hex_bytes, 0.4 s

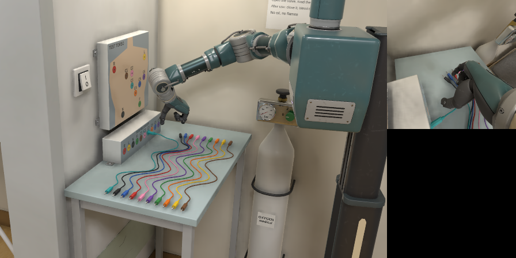R -53 581 1594, -21 94 28, 90 7 43, 48, tips 15 4 124, 15 90 125, 7 44 74, -10 40 66, -22 39 59. Base. Camera 656, 2 36 93, 100 -4 0

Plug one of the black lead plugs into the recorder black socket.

83883682E7E681C8BD805800800800800800800800800800800800800800800800800800800
